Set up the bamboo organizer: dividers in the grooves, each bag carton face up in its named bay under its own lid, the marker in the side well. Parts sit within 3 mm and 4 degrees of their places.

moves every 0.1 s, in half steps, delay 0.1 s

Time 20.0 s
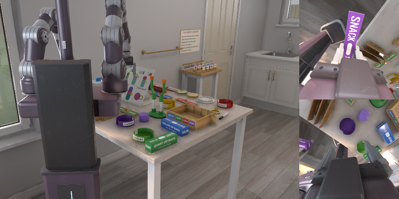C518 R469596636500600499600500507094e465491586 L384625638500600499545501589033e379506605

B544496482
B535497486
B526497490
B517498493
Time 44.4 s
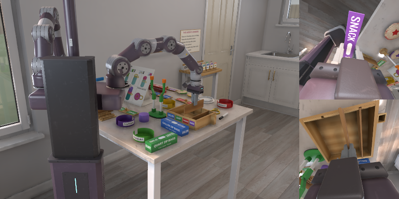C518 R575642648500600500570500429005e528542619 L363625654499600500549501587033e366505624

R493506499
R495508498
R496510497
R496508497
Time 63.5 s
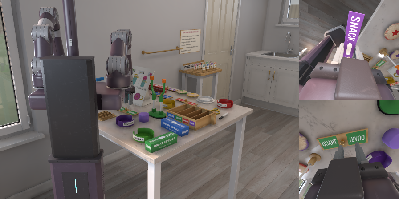C518 R463654684501600499575499433038e464536648 L363625654499600500549501587033e367505624

R478506519
R491502509
R496502502500498500500
hold
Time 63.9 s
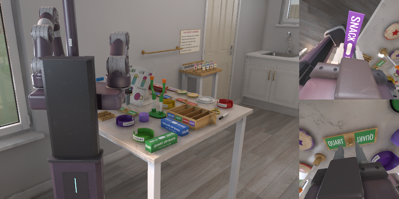C518 R460655687500600500575500434038e462538650 L363625654499600500549501587033e366505624

hold
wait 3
R504498498
hold
hold
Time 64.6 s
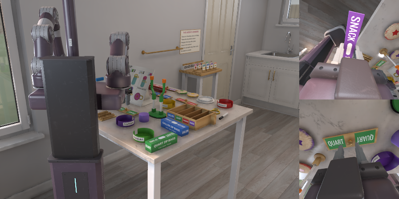C518 R461655687500600500575500434038e462539650 L363625654499600500549501587033e366505624

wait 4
R503514496
R505528496501500502500
R505540496
R503544496
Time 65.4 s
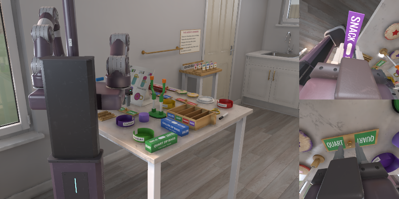C518 R461660686500600500575500434038e463543651 L363625654499600500549501587033e366505624

R501536497
R501518497
R501506497
hold
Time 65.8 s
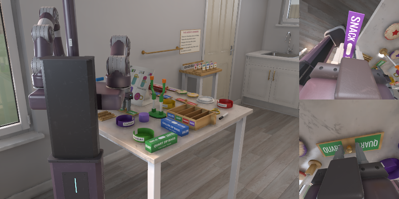C518 R461666686500600500575500434038e463548653 L363625654499600500549501587033e367505624

hold
R499498498500502500473
hold
R500498500500500500500
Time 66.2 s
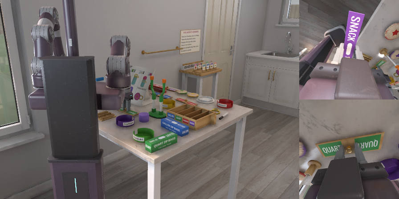C518 R461666686500600500575500434018e463548653 L363625654499600500549501587033e367505624

hold
R501498497
R501498497500500500494
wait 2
R501484497
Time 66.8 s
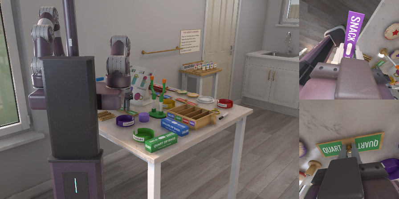C518 R461666686500600500575500434017e463548653 L363625654499600500549501587033e367505624

R501464497
R500434496
R501412488
R506406466
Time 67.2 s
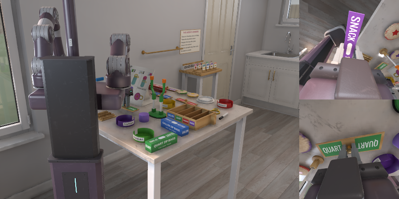C518 R462654686500600500575500434017e463537649 L363625654499600499549501587033e366505624

R513410443500502500500
R517422423
R518434412
R519440409497502499500
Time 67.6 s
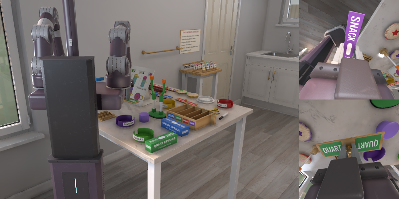C518 R464639673500600501574501433017e465523640 L363625654500600499549501587033e366505624

R519446414
R516456426497502499500
R513466443498502501500
R507480463
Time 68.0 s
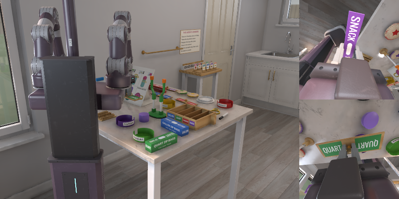C518 R468627656500600501573501432017e467508623 L363625653499600500549501587033e366505624

R503488479
R502494490
hold
hold
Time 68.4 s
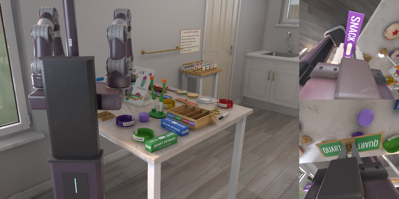C518 R469626653499600500573500432017e468507622 L363625654499600500549501587033e367505624

hold
hold
B494501504
B482502511
B470502519
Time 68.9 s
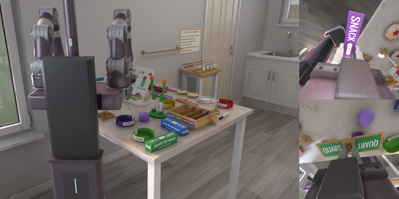C518 R468627652499600500574500433017e466506619 L362625651499600499548501588033e365505620

B459503526
B449504533
B442504537
B437504540
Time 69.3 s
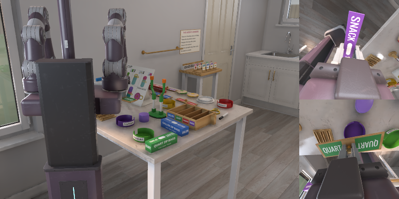C518 R460626636499600500579501439017e462506607 L354625627500600500541500591033e361505602

B435504541
B438504540
B440504539
B446504535
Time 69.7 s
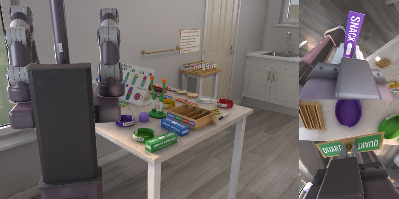C518 R449626611500600500587500450017e455507580 L346625587500600500528500596033e356505559

B454503529
B464503523
B476502516
B488501508
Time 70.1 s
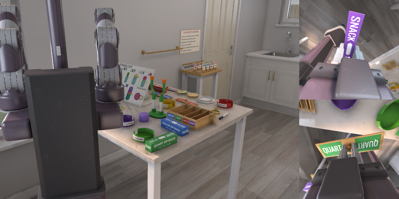C518 R445626597499600501590501456017e453507568 L344625566500600500522500598033e356505542

B495499503
B491497505
B481494511
B471491516
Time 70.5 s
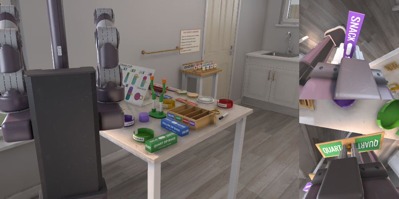C518 R445627595500600499591500458017e454507563 L344626562500600499519501598033e358505533

B463488520
B456485524
B450483528
B444481532
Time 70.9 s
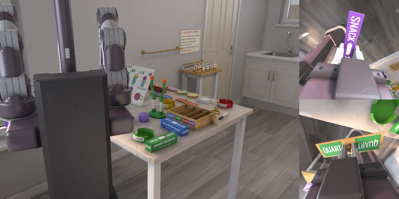C518 R450626581499600500593501464017e459506553 L351625541500600500513500599033e364505518

B440480534
B437478536
B436478536
B435478537
